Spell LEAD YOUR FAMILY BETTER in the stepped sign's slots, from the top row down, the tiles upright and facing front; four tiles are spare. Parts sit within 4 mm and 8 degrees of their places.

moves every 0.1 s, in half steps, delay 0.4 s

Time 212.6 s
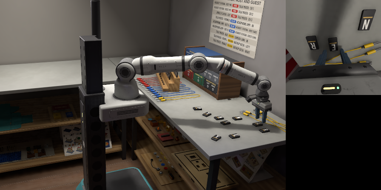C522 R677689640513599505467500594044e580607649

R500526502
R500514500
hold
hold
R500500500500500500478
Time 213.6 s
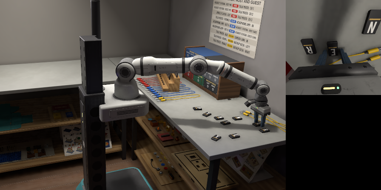C522 R677696641513599505464500593044e581610649

hold
hold
R500484500
R500470502
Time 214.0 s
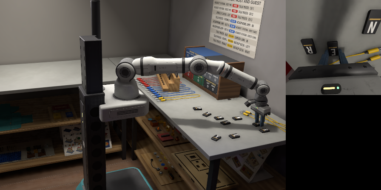C522 R677696641513599505464500593031e581610649

R488462514500502500500
R471470532498506501500
R447476561497510505500
R427484585498512510500
R413492598498514510500
R409496599498514508500
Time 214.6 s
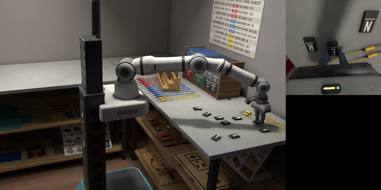C522 R676691641513599505465500594031e580606650

R407498600499514506500
R407498600500512502500
R407500600498512500500
R405500598500512498500
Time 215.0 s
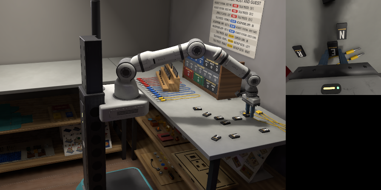C522 R663688656509600502472501596031e576586658

R405500598500512498500
R406500594503510497500
R415502584503508495500
R427506568503508495500
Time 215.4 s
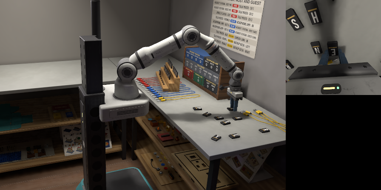C522 R645688676508600500481502598031e568571670

R451512545503506497500
R473516526
R491522510500500498500
R498528501
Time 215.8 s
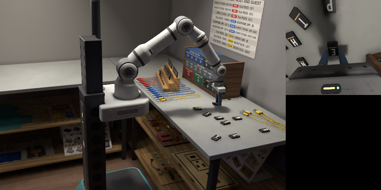C522 R626688695511599500488501599031e559561680

R500528500
R500524498
R500512500
R500504500
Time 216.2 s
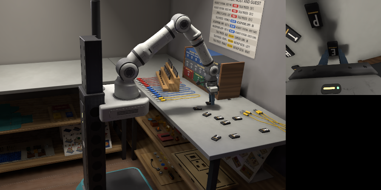C522 R620691701513599501490500600031e556559684

hold
hold
R500502500500500500513
R500500500500500502500
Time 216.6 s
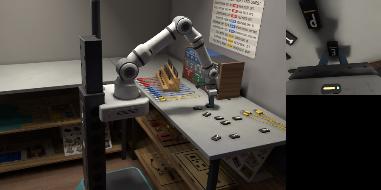C522 R619695701514599501490500600031e558562685

R500496500499500510500
R502492499499500520500
R502492500497500536500
R500494502495500550500
R498494501495498561500
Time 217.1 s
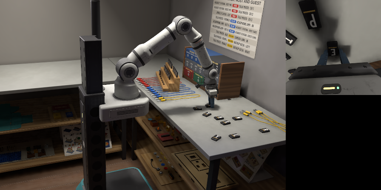C522 R619695701513599501490500600042e559562685

R496494499494498563500
R494496499495500561500
R496500499494500554500
R496506499496500540500
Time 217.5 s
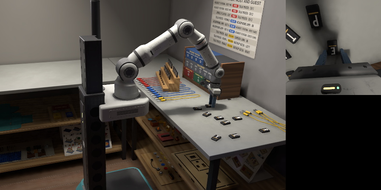C522 R620694701491600499490500600044e563568685

R496508499498500524478
R496504499499500510500
hold
hold
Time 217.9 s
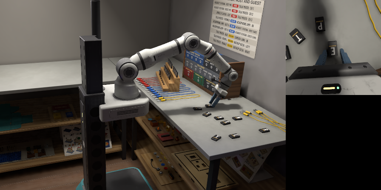C522 R619693701452588495490500600044e573588685

R500502500
hold
hold
hold
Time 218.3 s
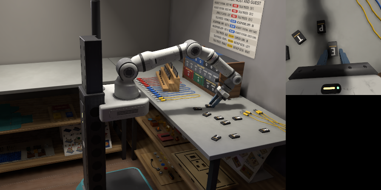C522 R619694701443582494490500599033e576596685

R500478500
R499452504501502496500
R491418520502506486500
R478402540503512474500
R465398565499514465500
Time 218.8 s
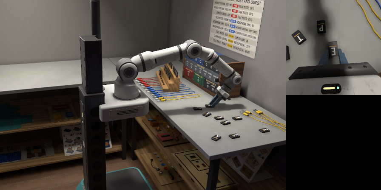C522 R619694701443582494490500599031e576596685

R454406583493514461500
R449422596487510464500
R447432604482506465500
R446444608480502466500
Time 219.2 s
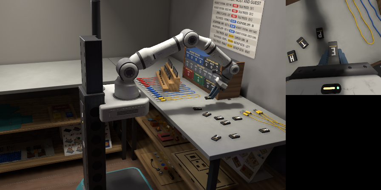C522 R616678706453588498495500600031e570580686

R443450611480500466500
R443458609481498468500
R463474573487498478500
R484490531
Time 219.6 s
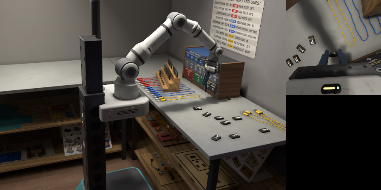C522 R606663725477597491502510600022e551558694

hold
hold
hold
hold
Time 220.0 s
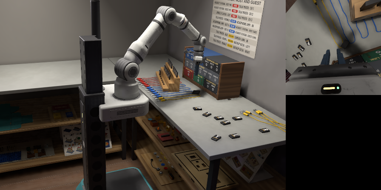C522 R597656744496598480504520598022e537551705

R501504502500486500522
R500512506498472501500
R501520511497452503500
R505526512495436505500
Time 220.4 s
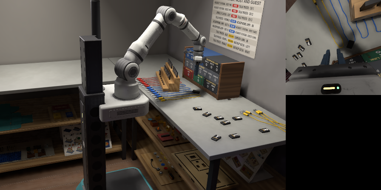C522 R597656743496598480504520598022e537551705

R505528514495424505500
R504530516492420506500
R504530517492418506500
R506528516490418506500
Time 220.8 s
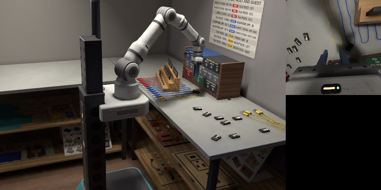C522 R598659745499598478481521596042e537552707

R506528518490416508500
R506530518490418508500
R506530518490418508500
R505530520490418508500
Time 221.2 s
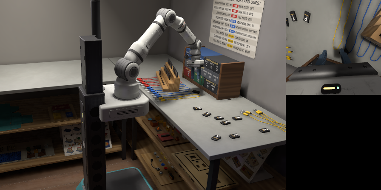C522 R599665748508597475433524570044e537555711

R505530520487418509500
R507530520485418509500
R507528520486418507500
R505528522486418507500
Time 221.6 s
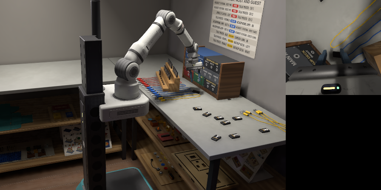C522 R600671751517595475405522520044e537558714

R503530521486420507500
R505530522486420507500
R505528520486422507500
R504526517484426504500
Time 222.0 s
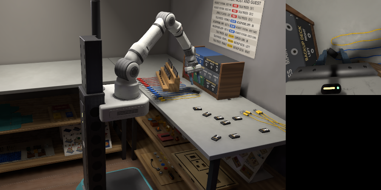C522 R601677756525594478408516464044e537560718

R503524513487440503500
R502520509491458502500
R503512505496478501500
R501506502
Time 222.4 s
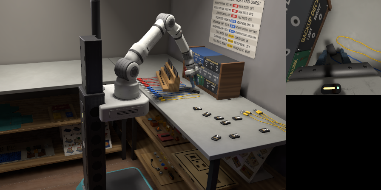C522 R602683760531594484440506420044e537563720

hold
R500500500
hold
hold
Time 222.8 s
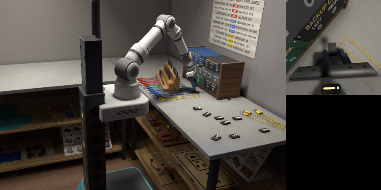C522 R602686762534593486463500407044e538565722

R508518500500496502500
R516536500500492502500
R517542498500494502500
R511530497
R505514497
hold
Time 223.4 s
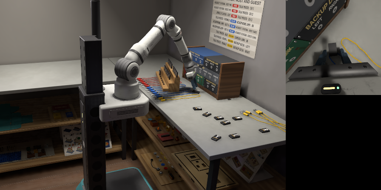C522 R603687762534593487464500407044e539566722

hold
R500498500500500500478
hold
hold
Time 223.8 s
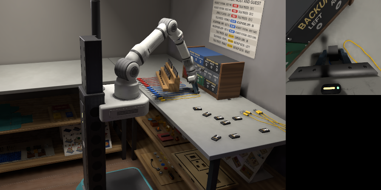C522 R605694761533594487466499406044e542571723

hold
hold
hold
hold
hold
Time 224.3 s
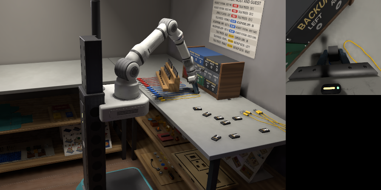C522 R606694761533594488466499406034e542571723

R500484500
R501472496
R501466482500506498500
R504472460500516498500
R509476424499528496500
R515478392497538495500
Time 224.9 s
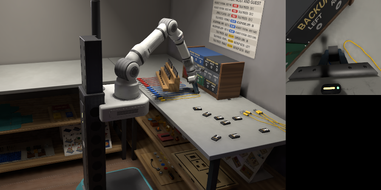C522 R606693761533594487466499406031e542570723

R515484366495544495500
R517492358493548494500
R515504359493548494500
R514512372493544494500
